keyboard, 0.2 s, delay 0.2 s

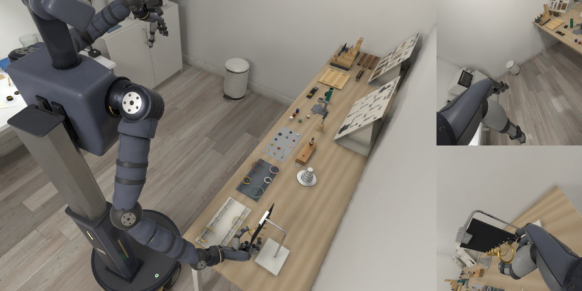R 156 1017 461, 59 0 81, 78 28 -56, 28, tips 16 17 124, 15 75 125, 6 44 65, -10 42 57, -22 42 52. L -248 623 1187, 0 100 0, -43 0 -90, 96, tips 15 12 123, 21 -106 124, 4 -106 125, -13 -107 122, -28 -104 102. Base. Camera 1945, 2 74 67, 100 -3 0

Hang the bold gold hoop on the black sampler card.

R> d1 s1 x15 thumb -2 0 0
